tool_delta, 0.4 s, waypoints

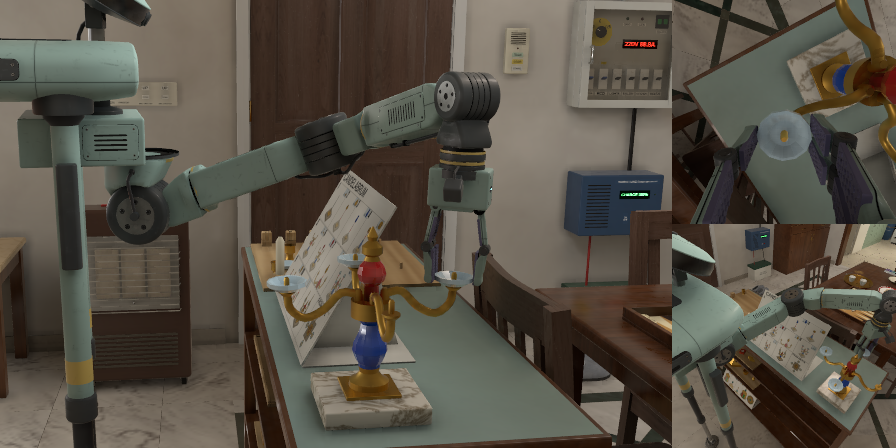R 175 312 1166, -2 100 -1, -96 -2 29, 54. Base. Camera 515, 0 21 98, 100 -2 0

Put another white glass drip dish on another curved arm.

R500500501500500500516 B500500500
